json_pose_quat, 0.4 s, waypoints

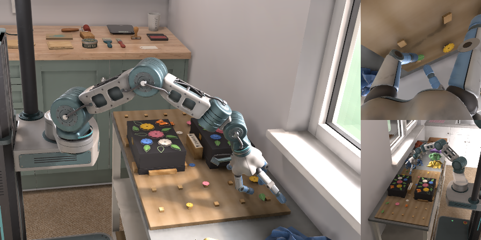R 648 -331 65, 45 9 -89, 83 32 45, 26, tips 0 -23 158, 124 0 138, 0 23 157, -124 0 138. Base. Camera 46 -1431 837, 26 87 -42, 96 -25 7
{"arm": {"position": [0.648, -0.331, 0.065], "rotation": [0.161, 0.557, 0.796, 0.171], "gripper": 0.026, "thumb": [0.000, -0.023, 0.158], "index": [0.124, 0.000, 0.138], "middle": [0.000, 0.023, 0.157], "ring": [-0.124, 0.000, 0.138]}, "base": [0.000, 0.000, 0.000]}

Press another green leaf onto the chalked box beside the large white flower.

{"arm": {"position": [0.655, -0.339, 0.064], "rotation": [0.172, 0.559, 0.790, 0.185]}, "base": [0.000, 0.000, 0.001]}
